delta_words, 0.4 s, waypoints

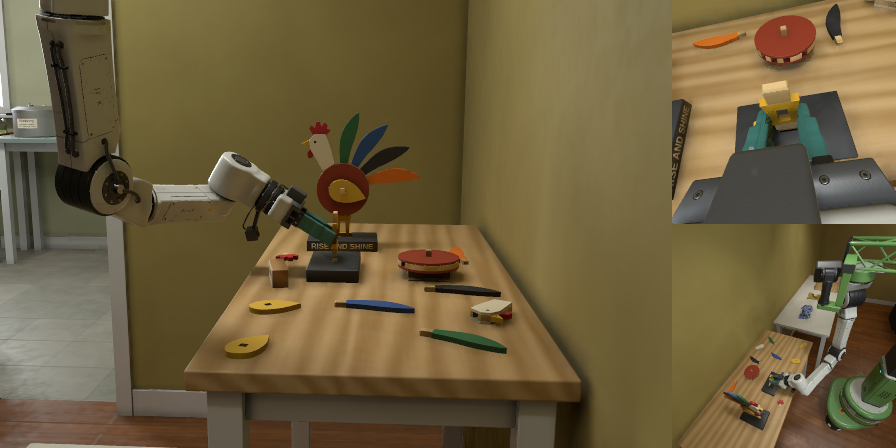R -14 299 1429, 85 53 -5, -5 -1 -100, 30. Base. Camera 1175, 0 19 98, 100 0 0

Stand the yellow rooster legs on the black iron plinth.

R down 4 near 1 tipaway 1 close 30 B500500500
